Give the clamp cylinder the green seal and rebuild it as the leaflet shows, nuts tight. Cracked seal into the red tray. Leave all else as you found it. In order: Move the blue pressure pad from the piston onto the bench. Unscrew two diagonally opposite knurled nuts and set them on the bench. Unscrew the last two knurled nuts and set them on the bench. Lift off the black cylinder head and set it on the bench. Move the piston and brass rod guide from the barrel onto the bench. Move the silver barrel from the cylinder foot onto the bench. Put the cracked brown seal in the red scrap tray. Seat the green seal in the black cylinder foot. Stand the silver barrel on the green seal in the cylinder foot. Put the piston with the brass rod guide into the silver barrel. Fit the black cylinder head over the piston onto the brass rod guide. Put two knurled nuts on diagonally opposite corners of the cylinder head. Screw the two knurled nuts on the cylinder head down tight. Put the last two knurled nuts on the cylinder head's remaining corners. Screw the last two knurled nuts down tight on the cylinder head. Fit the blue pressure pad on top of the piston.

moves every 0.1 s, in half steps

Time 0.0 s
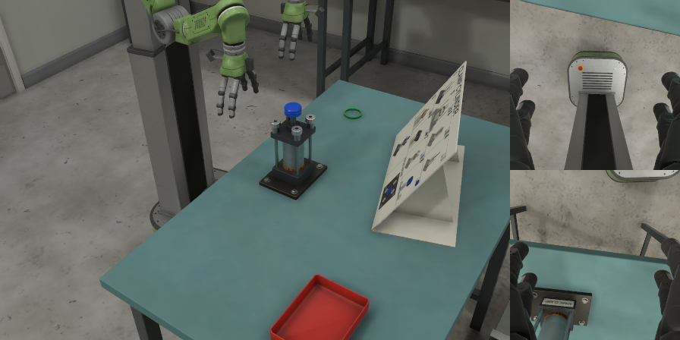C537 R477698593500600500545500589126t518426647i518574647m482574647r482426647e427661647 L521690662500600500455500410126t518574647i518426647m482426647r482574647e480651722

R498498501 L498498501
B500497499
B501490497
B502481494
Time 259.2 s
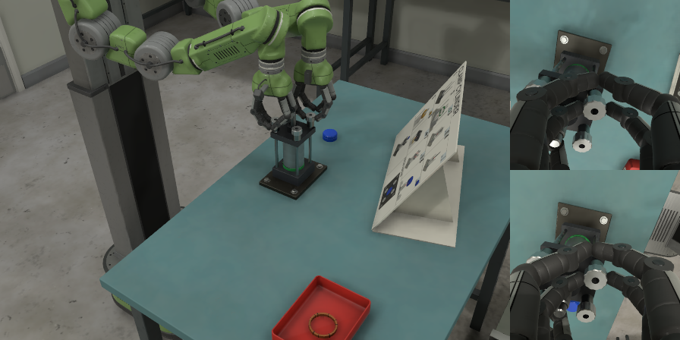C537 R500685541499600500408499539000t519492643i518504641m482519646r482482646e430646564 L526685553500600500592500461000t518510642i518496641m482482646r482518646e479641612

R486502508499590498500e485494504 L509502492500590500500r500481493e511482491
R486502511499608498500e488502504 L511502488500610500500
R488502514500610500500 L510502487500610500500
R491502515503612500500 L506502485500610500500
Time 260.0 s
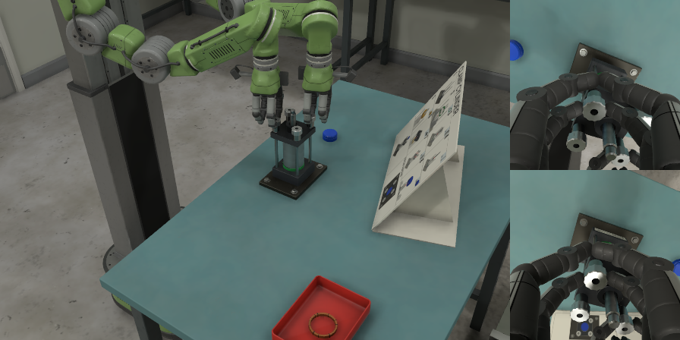C537 R498685547500600500537500593000t519492643i518504641m482519646r482482646e428650566 L529686547500600500463500407000t518510642i518496641m482481646r482518646e482632608

R507500515501604502500 L490500488500604500500
R505500509500566500500 L492500493499564498500
R501500504500524500500 L496500498499524498500
hold
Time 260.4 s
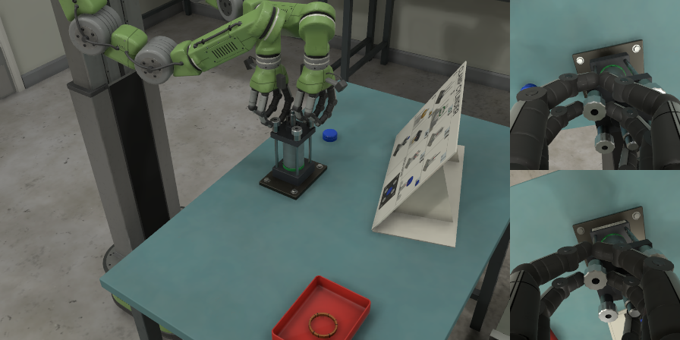C537 R499685548500600500577500564000t519492643i518504641m482519646r482482646e430651567 L527685545500600500423500436000t518510642i518496641m482482646r482518646e481630607

hold
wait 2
Rt500501499i500499499m500484494r500516494 L498500501500498500500t500499500i500501500m500517494r500483494
R497500500500488500500t500495502i500506503m500491498r500508498 L500500503500488500500t500504502i500493503m500509497r500492497
R493500495500452500500t500486503i500518505m500503500r500496500 L503500507499452498500t500513503i500482505m500497500r500504500
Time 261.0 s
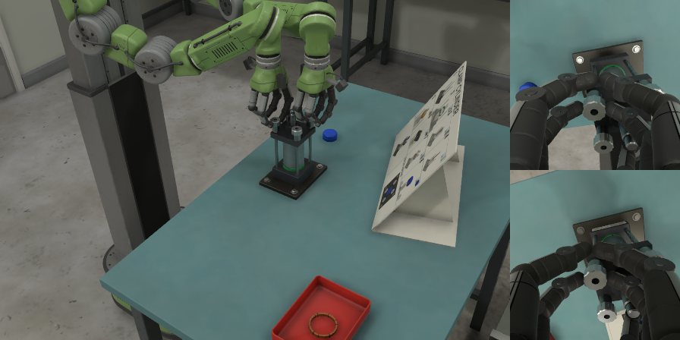C537 R499685548500600500575500566000t519490643i518506642m482519646r482482646e430651567 L527685545500600500425500434000t518510643i518495642m482481646r482518646e481630607

R490500490500414500500t500485504i500519505m500506501r500493501 L507500512499414498500t500515504i500480505m500494501r500507501
R490500488500394500500i500514503m500507501r500493501 L505500516500394500500t500510502m500493501r500507501
R493498485500388500500 L504498517500388500500m500495500
R496498485500388500500m500502500r500499500 L499500518500388500500t500501500m500498500r500502500
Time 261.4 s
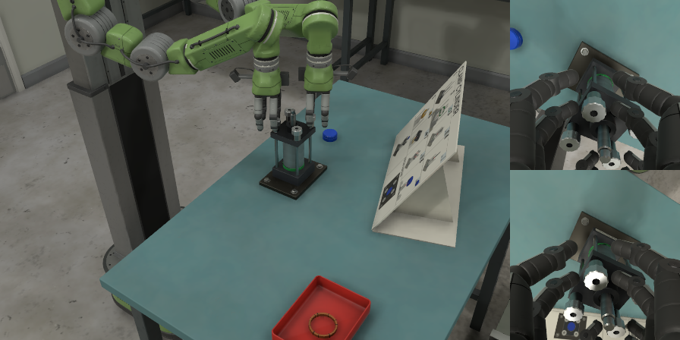C537 R498686545500600500503500600032t519476647i518524647m482526647r482475647e427648566 L529686548500600500497500400033t518525646i518476647m482474647r482525647e482634608

R499498486500390500500 L495498519500388500500
R503498485500390500500m500499500 L492498519500388500500r500499500
R507498487499388498500t500504500i500497500m500497500r500503500 L490498516500388500500t500497500i500503500m500503500r500497500
R510498490499388498500t500510500i500491500m500491500r500508500 L487498513500390500500t500492500i500508500m500509500r500491500
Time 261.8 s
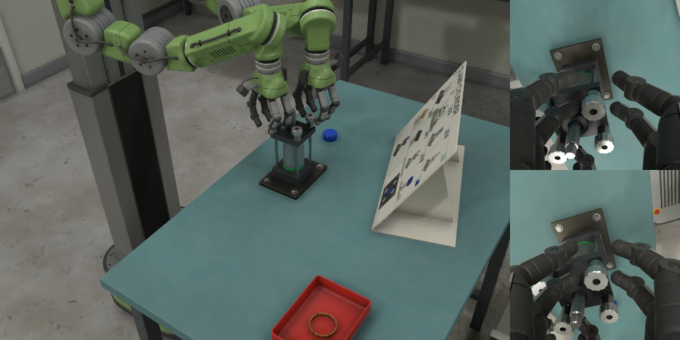C537 R499686542500600500429500570029t519478647i518523647m482524647r482476647e428644565 L528686552500600499571500430030t518523647i518477647m482476647r482524647e480639611

R511498491499396498500t500506500i500489500m500489500r500511500 L484500513500398500500t500494500i500505500m500506500r500494500
R506498495500436500500t500506500i500495500m500495500r500505500 L491500508500436500500t500494498i500509497m500509497r500490497
R499498498500488500500t500502499i500499499m500497499r500502499 L497498503501486502500t500489495i500517493m500519492r500482492
R491498505499546498500t500507497i500493497m500489496r500509496 L505498496503544500500t500483492i500525488m500528487r500473487
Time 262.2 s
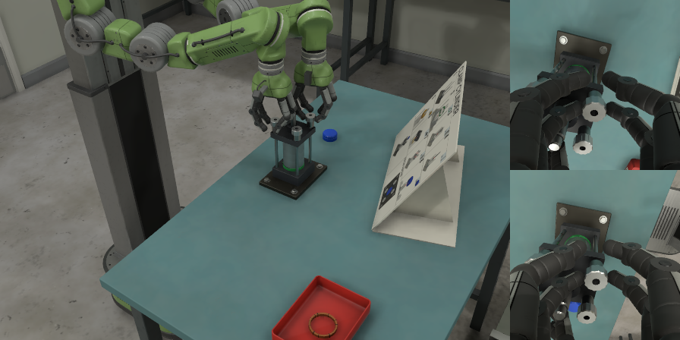C537 R500686541500600500410500544014t519485646i518515646m482520647r482481647e429641564 L527686553500600500590500456003t518511643i518492642m482481646r482518646e479642612

R486500508499588498500t500512494i500483492m500479491r500520491 L509498492500588500500t500486494i500521490m500528487r500472487
R486500511500606500500t500518491i500475487m500470485r500528486 L510496490500608500500t500493496i500512494
R488498514500610500500m500470485r500529486 L510496490499612498500t500493497i500510495
R493498516500612500500t500510495i500485492r500528487 L506496488499610498500
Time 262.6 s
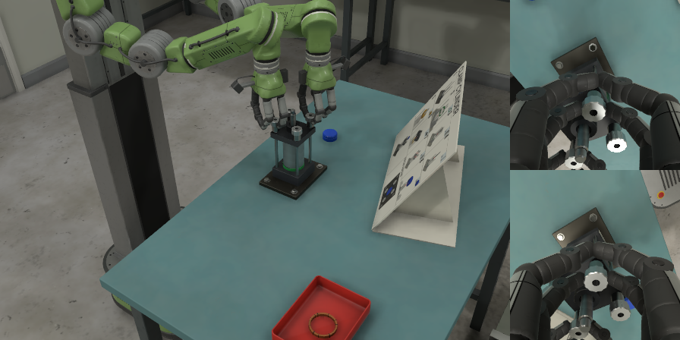C537 R498686544500600500467500594000t519494642i518505641m482519646r482483646e427646565 L529686550500600500533500406000t518508642i518497640m482481646r482517645e481637610

R494496518500612500500 L502496486499610498500
R499496518500610500500 L499496486500610500500
R502498519500610500500i500486493m500471486 L496496485500612500500i500510495r500474488
R505496516500610500500t500505498i500492496m500477490r500521491 L494496487497610500500t500497499i500505499m500522492r500480492
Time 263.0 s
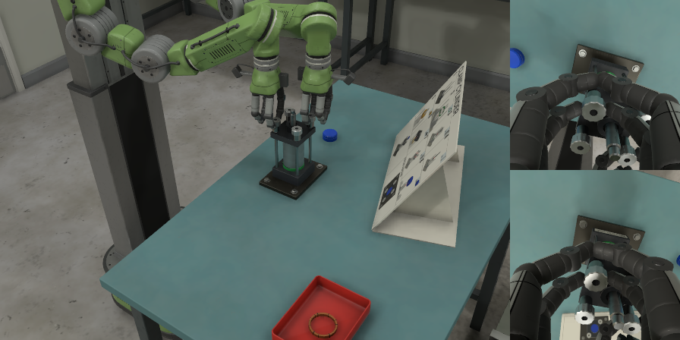C537 R498686547500600499546501589000t519494643i518505642m482519646r482483646e428650567 L528686547500600501454501411000t518508642i518497640m482481646r482517646e481632608

R508496514500596500500t500495502i500504502m500490497r500509497 L492496491497596500500t500506503i500492504m500509498r500493498
R501498504502520499500t500483504i500518505m500504500r500494501 L499496498500520500500t500516504i500480506m500495500r500506501
R494498492502438499500t500483503i500520504m500507500r500493500 L506498508500438500500t500516503i500480505m500494500r500507500
R492498486500396500500i500515503m500508500r500493500 L507498515500396500500m500494500r500507500
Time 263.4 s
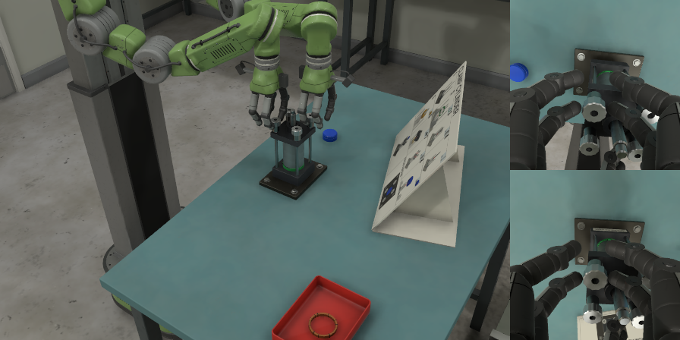C537 R498686547500600500544500590027t519478646i518521646m482523646r482477646e428650567 L529686547500600500457500410028t518523646i518479646m482477646r482523646e481631607

R492500486500388500500i500507501m500505500r500496500 L502500519500388500500r500504500
R495498484500388500500m500501500r500499500 L498500520500388500500m500499500r500501500
R497498484500390500500 L493498521500390500500
R503498488500388500500 L492498519500390500500
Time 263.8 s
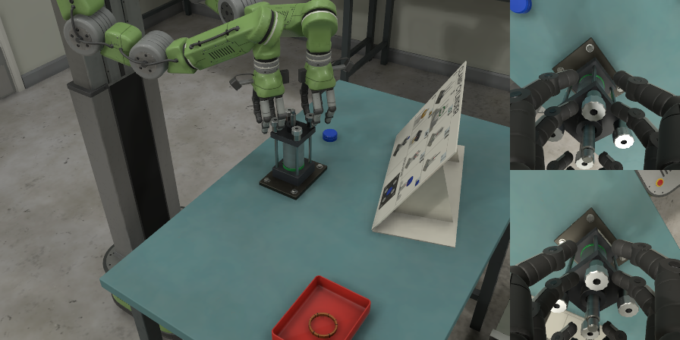C537 R498686543500600500463500593033t519475646i518525647m482526647r482474646e427646565 L529686550500600500537500407034t518525646i518476647m482475646r482526646e481636610

R506500488500388500500t500502500i500497500m500498500r500502500 L490500516500388500500t500498500i500503500m500502500r500498500
R510498490499388498500t500508500i500492500m500492500r500508500 L487498513500388500500t500492500i500509500m500508500r500492500
R511498491499398498500t500511500i500489500m500488500r500511500 L486500511500398500500t500489500i500511500m500512500r500489500
R506498495499438498500t500502499i500496499m500496499r500504499 L491498508500438500500t500494500i500505500m500507500r500490500
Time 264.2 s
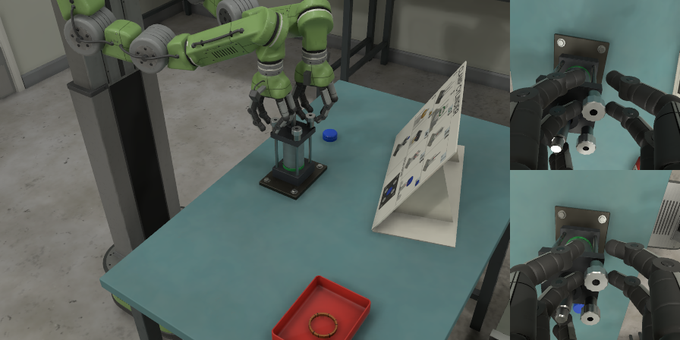C537 R500686541500600500409500542016t519484646i518517647m482520647r482481647e429642564 L526686553500600499591499458016t518516646i518484647m482480647r482519647e479641612

R500496500499486498500t500506497i500488495m500487495r500512495 L495498504501486502500t500496500i500504500m500500499r500499500
R491498505500544500500t500512494i500480490m500477489r500521490 L503500497503544500500t500499499i500504498m500506497r500495498
R486498508500588500500t500517492i500477488m500472486r500527487 L509500492502588499500t500493497i500513494m500516494r500485494
R487498513500608500500t500511495i500485492 L510498490500608500500t500486493i500522489m500526489r500476489
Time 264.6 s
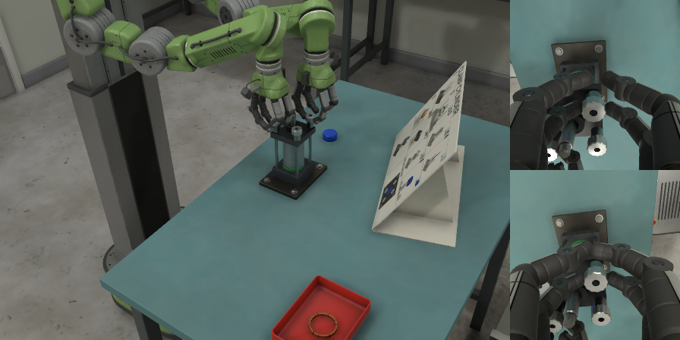C537 R499686542500600500432500573000t519492642i518503640m482519646r482482645e428643565 L528686552500600500568500427002t518511644i518493643m482480646r482518646e480640611

R488496514500612500500i500489495m500473487 L508498488500610500500t500484493i500523488m500531486r500471486
R493496516500612500500 L504498486500610500500i500516492
R497496518500610500500 L500496484499610498500
R499496518500610500500 L497498484497610500500
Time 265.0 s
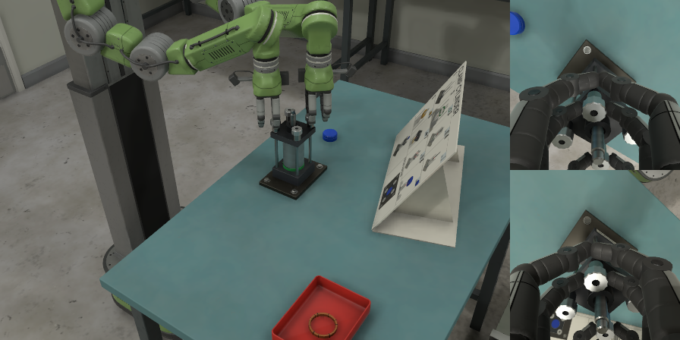C537 R498686545500600500497500600000t519492642i518503640m482519646r482482645e427648566 L529686549500600501503501400000t518508643i518497642m482482646r482517646e481635609

R502496519500610500500 L496498485498610501500t500490494i500514492
R505496516500610500500t500504499i500496498m500479492r500520492 L492496486500610500500t500494497i500508496m500523491r500478491
R507496512500596500500t500495502i500508503m500492498r500507498 L491496489499596498500t500503501i500495502m500510497r500491497
R501496504502520499500t500484504i500521506m500505501r500494501 L497498500499520498500t500515503i500480505m500496500r500505500
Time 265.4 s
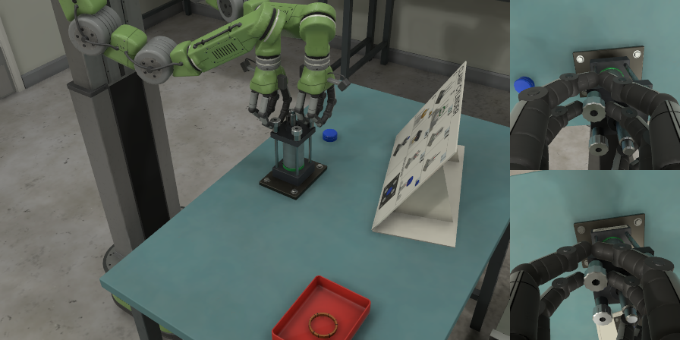C537 R499686548499600500570501572001t519489644i518507642m482519646r482481646e429651567 L528686545500600500431500428000t518510644i518495643m482481647r482518647e481631607

R494498492502438499500i500521505m500506500r500492501 L503498510500438500500t500516503i500479504m500493500r500508500
R492498486500396500500m500507500r500493500 L505498516500396500500i500484503m500493500r500508500
R492500483500388500500i500506501m500504500r500496500 L504498517500388500500m500496500r500505500
R496498485499388498500m500501500r500499500 L501500520500388500500m500499500r500501500
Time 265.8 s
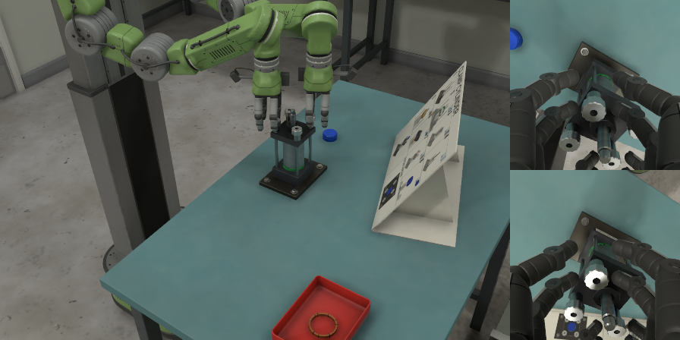C537 R498686545500600500504500600033t519476647i518525646m482526646r482474646e428648566 L529686548500600500496500400033t518525647i518476647m482474647r482526646e481634608

R499500486499388498500r500501500 L495498519500388500500
R503498488500388500500 L492500519500388500500i500499500
R506498488500390500500t499503500i500497500m500498500r500502500 L488500517500390500500t500497500i500503500m500503500r500498500
R508498488500390500500t499508500i500492500m500492500r500507500 L487498513500388500500t500492500i500509500m500508500r500492500
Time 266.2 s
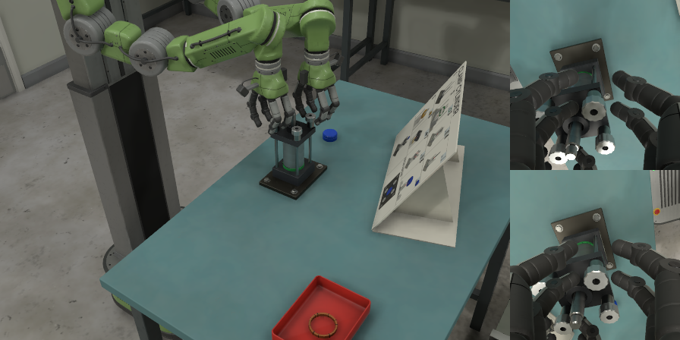C537 R499686542500600500429500570030t518477647i518523647m482524646r482476646e428644565 L528686552500600500571500430030t518523647i518477647m482476647r482525646e480639611

R510498490499396498500t500510500i500489500m500489500r500511500 L486500511500396500500t500489500i500511500m500512500r500488500
R506498495499436498500t500505500i500495500m500490500r500510500 L491498508500436500500t500497499i500505499m500505499r500496499
R500498500499486498500t500504500i500495500m500501500r500499500 L497498503501486502500t500493497i500511495m500513495r500489496
R492500506500544500500t500504498i500494498m500492497r500507497 L505500496501544502500t500488494i500519490m500523489r500479490
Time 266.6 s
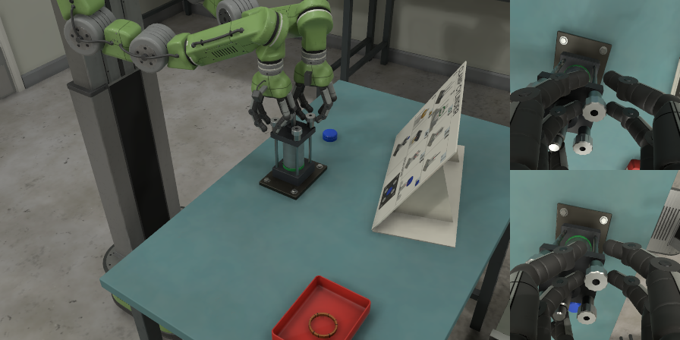C537 R500686541500600500408500540015t518485647i518516647m482520648r482481647e429641564 L526686553500600500592500460013t518515645i518486645m482480647r482519646e479642612

R486500508500588500500t500510495i500484493m500481492r500518492 L509498492500588500500t500484492i500523488m500528486r500472487
R487498513500608500500t500516492i500477487m500472487r500527487 L510496490499608498500t500490495i500515492m500528487
R488498514500610500500t500514493i500480489m500471486r500529486 L508496488499612498500i500511495r500474488
R491498518500612500500t500510495i500485492m500471486r500528487 L504496486500612500500
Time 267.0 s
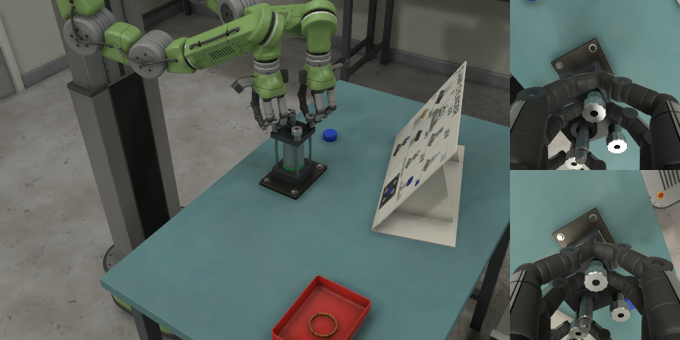C537 R498686544500600500466500594000t518493643i518504641m482519646r482483646e427646565 L529686550500600500533500406000t518508642i518497640m482481646r482518645e481637610

R494496518500612500500 L500496484500610500500
R499496518500612500500 L497496484499610498500i500511494
R502498519500610500500i500486492r500527487 L496496485497610500500m500527487r500475488
R505496516500610500500t500505498i500492496m500478491r500521491 L492496486498610501500t500496498i500505498m500521491r500480492
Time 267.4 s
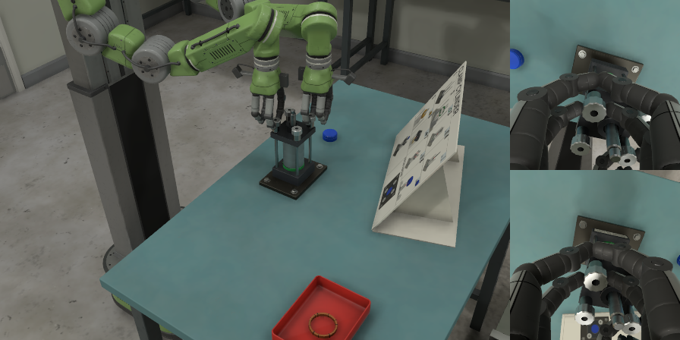C537 R498686547500600500546501589000t518493643i518504642m482519646r482483646e428650567 L528686547500600500454500411000t518508642i518497641m482481646r482518645e481633608

R507498512500596500500t500495502i500505502m500490497r500509497 L491496489500596500500t500505502i500492503m500509497r500493498
R501498504500518500500t500484503i500519504m500504500r500494500 L497496500500520500500t500516504i500479506m500495500r500506501
R492496493502436499500t500483503i500520504m500507500r500492500 L503498510499438498500t500516504i500479506m500494501r500507501
R492498486502396499500i500515503m500508500r500493500 L505498516500396500500i500486503m500494500r500507500
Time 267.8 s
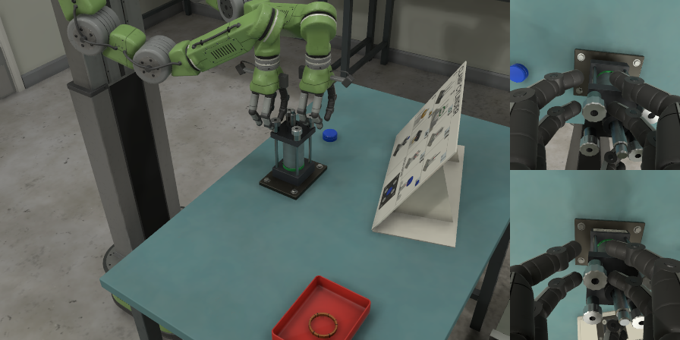C537 R498686547500600500543500590027t518478646i518521646m482523646r482476646e429650567 L529686547500600500456500410029t518523646i518478647m482477646r482523647e481632607

R492500483500388500500m500505501 L502500519500388500500r500504500
R495498484500388500500m500501500r500499500 L501500520500388500500i500498500m500499500r500501500
R499498486500390500500 L495500519500388500500
R504498486499388498500 L492498519500388500500
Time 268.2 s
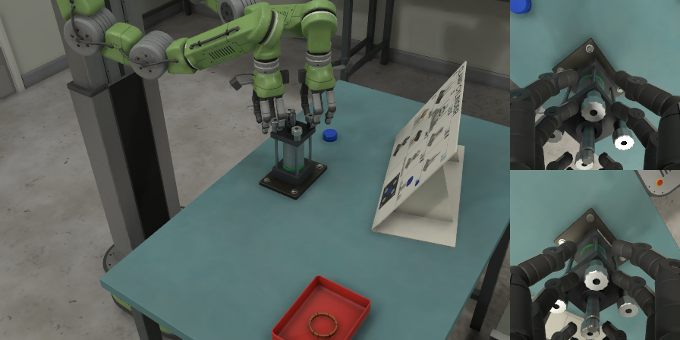C537 R498686543500600500463500593033t518475646i518524646m482526646r482474646e427646565 L529686550500600500537500407034t518525647i518475647m482475646r482526646e481636610

R506500488499388498500t500503500i500498500m500497500r500502500 L488498517500388500500t500497500i500503500m500502500r500498500
R508498488500388500500t500508500i500492500m500492500r500507500 L487498513500390500500t500491500i500509500m500508500r500492500
R511498491500398500500t500511500i500489500m500488500r500511500 L486500511501398502500t500489500i500511500m500512500r500488500
R506498495499438498500t500505500i500495500m500494500r500510500 L491500508500436500500t500494498i500508498m500508498r500492498
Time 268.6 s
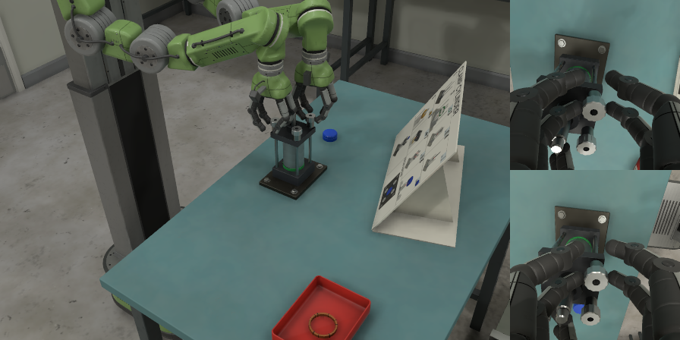C537 R500686541499600500412499547019t518483647i518518647m482521647r482480646e429642564 L527686553500600500588500453019t518517647i518482647m482480647r482519647e480641612

R500498500t500504500i500495500m500501499r500504500 L495500504500478500500t500490495i500515493m500517493r500484493
Rt500503499i500494498m500491497r500506498e494452502 Lt500485492i500523488m500527487r500475487
Rt500510496i500485494m500481493r500516493 Lt500486493i500521489m500528486r500473487
Rt500516492i500477488m500471487r500526487 Lt500492496i500512494m500528487
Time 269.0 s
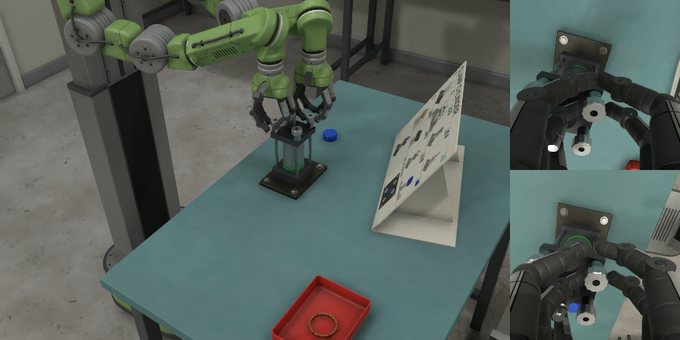C537 R500686541500600500408500539000t518492644i518506643m482519647r482482646e429642564 L526686553500600500592500462000t518508642i518497640m482481646r482518645e479642612

Rt500515492i500479488m500469485r500528486 L498496501
Rt500510495i500485492m500470486
hold
R497496503
R495494504t500510494
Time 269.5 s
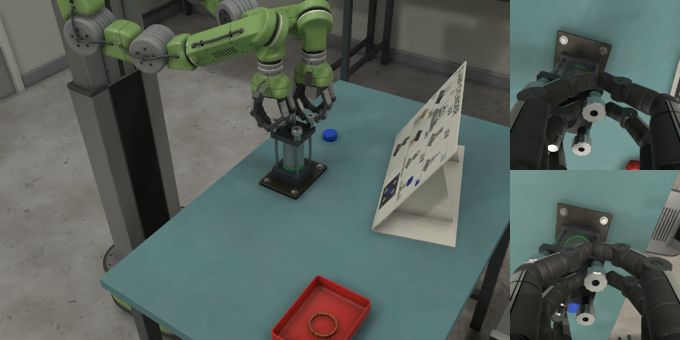C537 R500686541500600500408500539000t518493643i518504642m482518646r482482646e429642564 L526686553500600500592500461000t518508642i518497641m482481646r482517645e479642612

Ri500486492
hold
Rt500510495
hold
R497496503500502500500 L498496501500504500500
R492496506500536500500 L503496497500538500500
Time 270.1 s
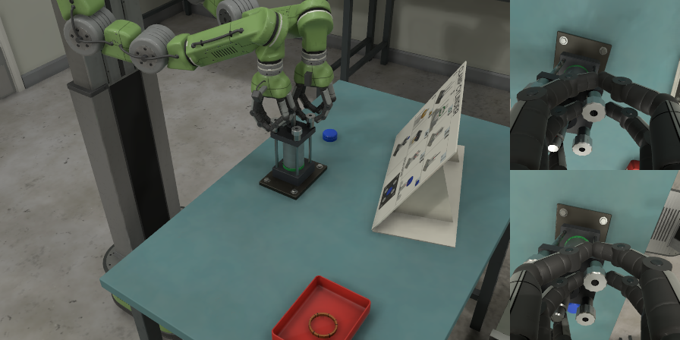C537 R500686541500600499409500542000t518493643i518504642m482518646r482482646e428642565 L527686553500600500590500457000t518508642i518497641m482481646r482517645e479642612

R488496510502580499500 L508496494500580500500
R486496514502604499500 L510496490499604498500
R487496516500610500500 L508496488499610498500
R491496518500610500500 L504496486500610500500m500528487
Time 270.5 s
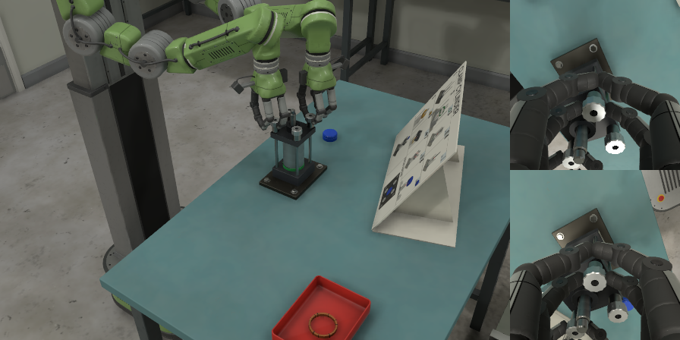C537 R498686544500600499463501593000t518493643i518504642m482518646r482481646e427646566 L529686550500600501537501407000t518508642i518497641m482481646r482517645e481638610

R495496519502610499500 L502498486498610501500
R498496520502610499500 L499498486498610501500
R501496517501610502500 L496496485499610498500
R504496517501612502500t500507496i500491495m500476489r500524489 L492496486499610498500t500495498i500507497m500523490r500478491
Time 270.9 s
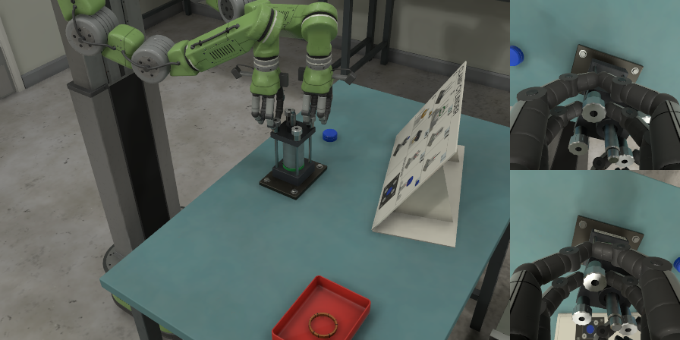C537 R498686547499600500542500591000t518493643i518504642m482518646r482482646e428650567 L529686547500600501458501409000t518508642i518497641m482481646r482517645e481633608

R507496515500606500500t500498501i500502501m500487496r500513496 L488496489498604501500t500503502i500496502m500512496r500490497
R502496506499536498500t500486504i500517505m500503500r500498500 L496496498498536501500t500515504i500481506m500497500r500505501
R493496495502450499500t500483503i500521504m500507500r500494500 L503498507499450498500t500516504i500479506m500494501r500507501
R488496489502400499500i500517503m500508500r500494500 L505498516500402500500t500512502i500484503m500493500r500508500
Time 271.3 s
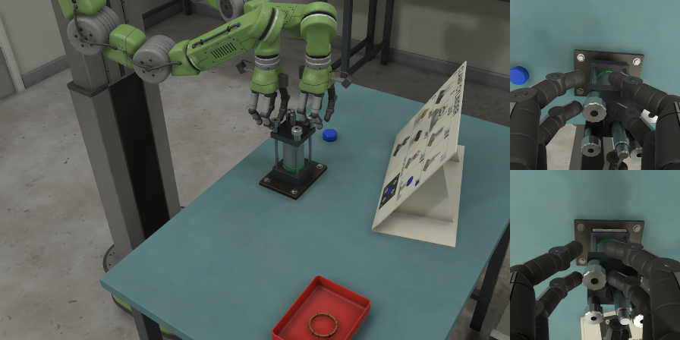C537 R498686548500600500555500583019t518481646i518516645m482520646r482478647e429650567 L528686546500600500445500417022t518520646i518482646m482479646r482521646e481632607

R490500485500390500500r500495500 L502500519500390500500m500495500r500505500
R495500484500388500500m500502500r500498500 L501500520500388500500m500498500r500502500
R499498483500388500500 L497500518500388500500i500499500
R502498486499388498500m500499500 L494498518500388500500m500501500r500499500
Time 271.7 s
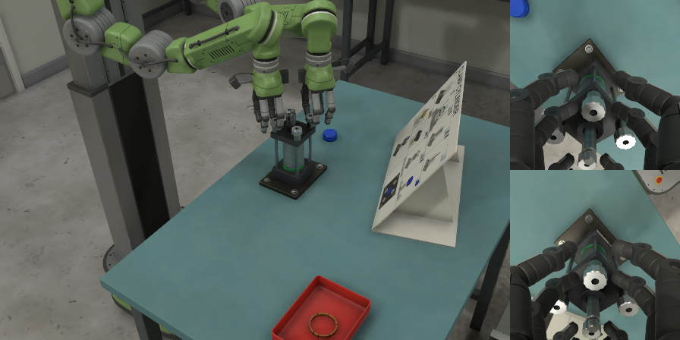C537 R498686544500600500467500594033t518475646i518525646m482526647r482474647e427646566 L529686550500600500533500406034t518525647i518475646m482474647r482526647e481636610

R506498488499388498500t500501500i500499500m500498500r500502500 L489500519500388500500t500499500i500501500m500502500
R508498488500388500500t500506500i500493500m500493500r500508500 L487498516500388500500t500493500i500507500m500507500r500493500
R511498491500392500500t500511500i500489500m500488500r500512500 L484500513501392502500t500489500i500511500m500512500r500488500
R506498495499428498500t500503500i500495499m500494499r500505499 L489498506501428502500t500498499i500503499m500504499r500496499
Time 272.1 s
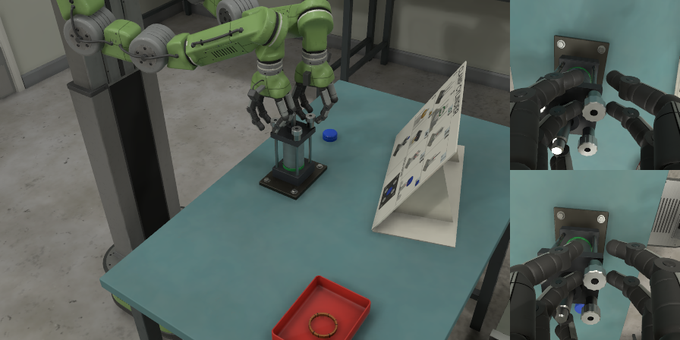C537 R500686541500600500410500543018t518483646i518517646m482519647r482480648e428642564 L527686553500600500590500457018t518517647i518483646m482480647r482519647e479641612

R500498500499476498500t500507497i500488495m500487495r500514494 L494498502500476500500t500494497i500510496m500512496r500489496
R494500505499534498500t500512494i500480491m500477489r500524489 L502498499500534500500t500488494i500518492m500522490r500480491
R488498510500582500500t500516492i500478489m500473486r500529486 L508498494500580500500t500482492i500525488m500530486r500472487
R484498513500604500500t500510495i500486493m500474487 L510496490500604500500t500488495i500517492
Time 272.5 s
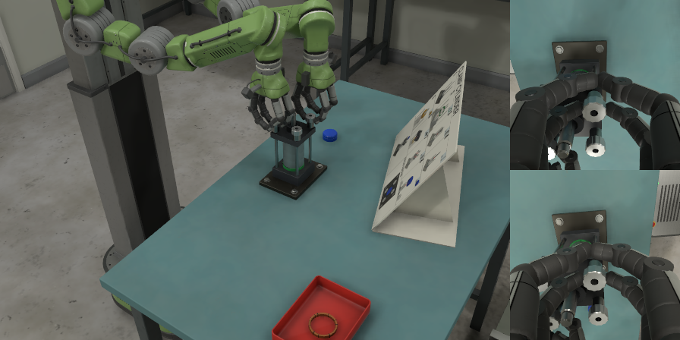C537 R499686542500600500429500571000t518492642i518503640m482517646r482481646e428643565 L528686552500600500571500430000t518507642i518496640m482481646r482517646e480640611

R488496514500610500500t500506497 L508496488500610500500t500493497i500511495m500528487
R491496518500610500500i500491496r500527487 L504496486500612500500r500474488
R494496518500610500500 L503496485499612498500
R497496518500610500500 L499496486497610500500
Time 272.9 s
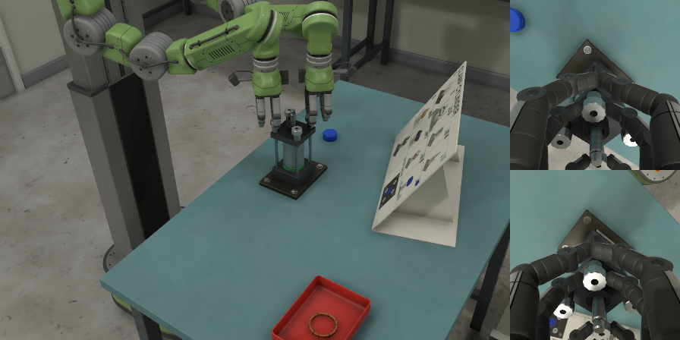C537 R497686546500600499503501600000t518492642i518503640m482517646r482481646e427648566 L529686548500600500497500400000t518508642i518497641m482481646r482517646e481635609

R499498518500610500500r500527487 L496496485498610501500
R504498517502612499500t500504499i500495498m500479491r500523490 L492496486500610500500t500496498i500506497m500524490r500478491
R506496513502606499500t500496502i500506503m500490497r500511496 L488496489499604498500t500503502i500496502m500512496r500490497
R499496506500536500500t500485504i500520506m500505501r500496500 L496496498499536498500t500515504i500481505m500497500r500505500
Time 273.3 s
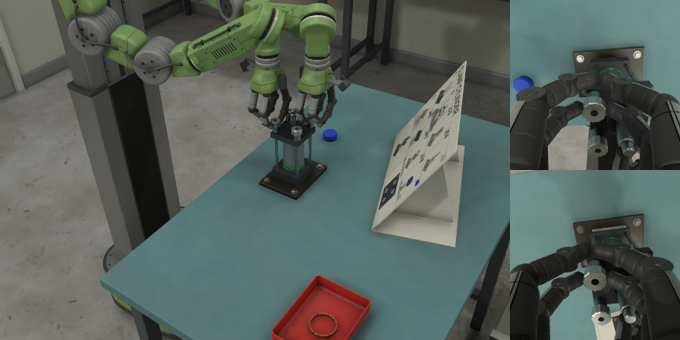C537 R499686548500600500570500571001t518489643i518506642m482519646r482481646e429651567 L528686545500600500430500428000t518510643i518494642m482481646r482518646e481631607

R492498496500450500500t500484504i500521506m500507501r500494501 L503498507500450500500t500516504i500479506m500494501r500507501
R490498488500400500500m500507500r500493500 L505498516500400500500m500493500r500507500
R492498483500388500500t500496501i500507501 L502498519500388500500i500493501
R495498484500388500500m500502500r500499500 L501500520500388500500m500498500r500502500
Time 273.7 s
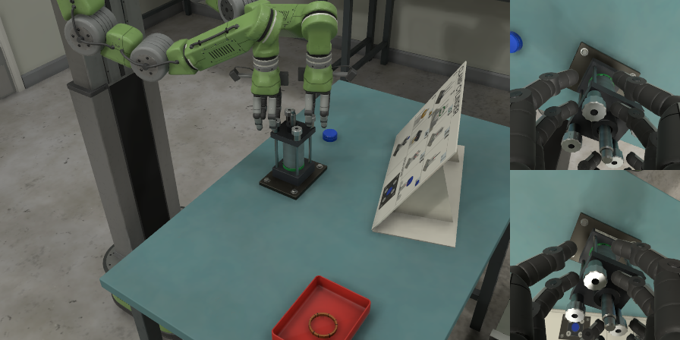C537 R497686546500600500508500600033t518475647i518524647m482525646r482474646e427648566 L529686548500600500493500400033t518524647i518476647m482474646r482526646e481634608

R499500486500390500500 L497500518500390500500
R503500488500388500500 L494500518500388500500m500501500r500499500
R506498488500388500500t500502500i500498500m500499500r500501500 L491498518500388500500t500498500i500501500
R508496488499388498500t500508500i500492500m500493500r500507500 L487498516500388500500t500492500i500507500m500507500r500493500
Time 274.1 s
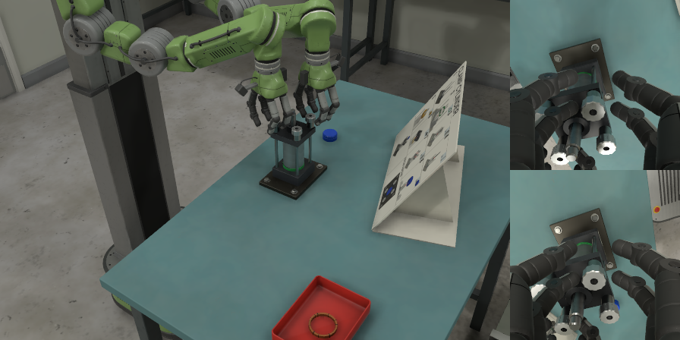C537 R499686543499600500432499573031t518476647i518524647m482525647r482475646e428644565 L528686552500600500568500427031t518523647i518476646m482475647r482525646e480639611

R510498490499392498500t500511500i500489500m500488500r500512500 L484500513500392500500t500489500i500511500m500512500r500489500
R506498495500428500500t500502499i500497499m500497499r500503499 L488500507500428500500t500495500i500506500r500490500
R500498500500476500500t500506497i500490496m500490496r500511496 L494498502501476502500t500496500i500505500m500500499r500495500
R494498505499534498500t500512494i500482491m500481491r500521491 L502498499501534502500t500497499i500504499m500507498r500495498
